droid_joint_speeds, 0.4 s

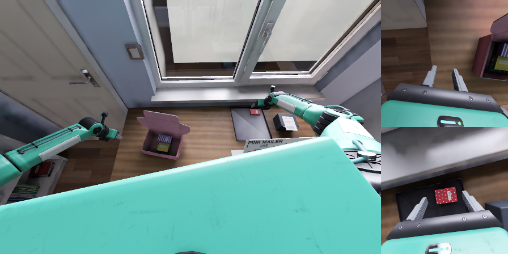R joints 40 53 -68 47 77 -32 9, 630 -650 91, 40 -11 -91, -25 -97 0, 90. L joints 48 56 -82 92 61 -54 17, 557 351 148, 18 -9 -98, -42 -91 0, 40. Torso joints 875. Base. Head -12 60. Camera 120 -15 889, 48 -10 -87, -21 -98 0

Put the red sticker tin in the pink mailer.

[-0.08, -0.34, 0.16, -0.59, 0.27, 0.13, -0.55, 0.18, 0.00, 0.00, 0.00, 0.00, 0.00, 0.00, 0.00, 0.63, 0.000, 0.000, 0.000, 0.000, 0.00, 0.00]
